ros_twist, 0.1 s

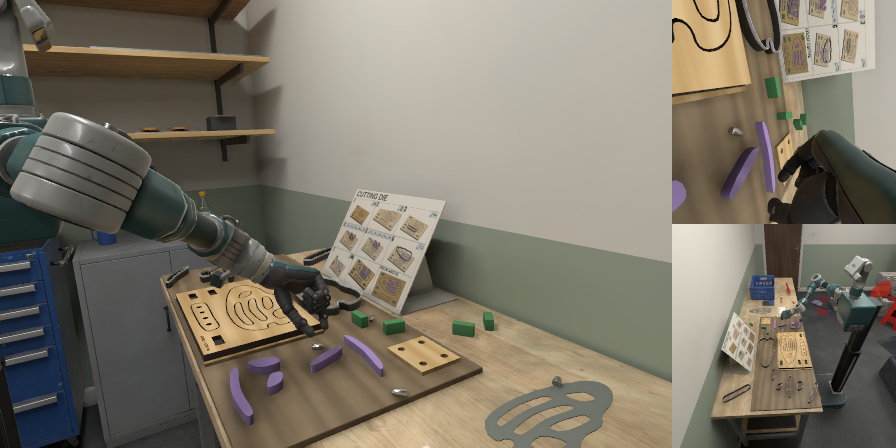R 486 -330 94, 21 -58 -79, 94 34 0, 10, tips 15 29 124, 15 64 125, 6 44 74, -10 40 66, -21 39 60. Base. Camera 197 -969 416, 46 87 -19, 88 -48 -5

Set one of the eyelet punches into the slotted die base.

twist: {linear: {x: 0.029, y: -0.068, z: 0.000}, angular: {x: 0.31, y: 0.06, z: -1.14}}
gripper: {position: 0.011}
thumb: {thumb_x: 0.000, thumb_y: 0.000, thumb_z: 0.000}
index: {index_x: 0.000, index_y: 0.000, index_z: 0.000}
middle: {middle_x: 0.000, middle_y: 0.000, middle_z: 0.000}
ring: {ring_x: 0.000, ring_y: 0.000, ring_z: 0.000}
little: {little_x: 0.000, little_y: 0.000, little_z: 0.000}
cmd_vel: {linear: {x: 0.000, y: 0.000}, angular: {z: 0.00}}
